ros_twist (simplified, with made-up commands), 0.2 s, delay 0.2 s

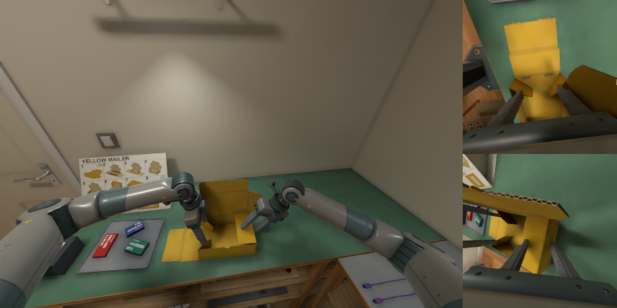R 544 -93 75, 5 52 -85, 13 -85 -51, 60. L 534 102 79, 2 -18 -98, 100 9 0, 89. Base. Camera 142 -4 686, 86 -2 -52, -2 -100 0

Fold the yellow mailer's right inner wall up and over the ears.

right_twist: {linear: {x: 0.003, y: -0.010, z: -0.053}, angular: {x: -0.90, y: 0.04, z: -0.11}}
right_gripper: {position: 0.046}
left_twist: {linear: {x: 0.000, y: 0.000, z: 0.000}, angular: {x: 0.00, y: 0.00, z: 0.00}}
left_gripper: {position: 0.089}
cmd_vel: {linear: {x: 0.000, y: 0.000}, angular: {z: 0.00}}
